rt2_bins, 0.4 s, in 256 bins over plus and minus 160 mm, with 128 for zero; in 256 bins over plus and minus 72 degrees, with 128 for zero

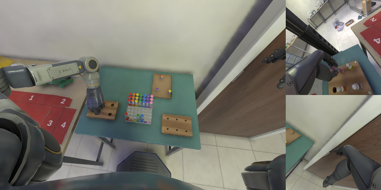R 451 -420 1210, 0 0 -100, 100 0 0, 96, tips 15 -12 123, 21 106 124, 4 106 125, -13 107 122, -28 104 102. L 347 277 949, 0 -1 -100, 98 21 0, 8, tips 15 -35 124, 25 -56 125, 6 -59 124, -10 -43 56, -22 -41 51. Base. Head 7 59. Camera 100 7 1548, 51 6 -86, 12 -99 0

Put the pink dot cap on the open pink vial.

0 128 128 128 128 128 128 0 128 128 128 128 128 128 128 128 128 128 128 128 128 128 128 128 127 128 128 128 40 255 128 128 128 128 128 128 128 128 128 128 128 128 128 128 128 128 128 128 128 128
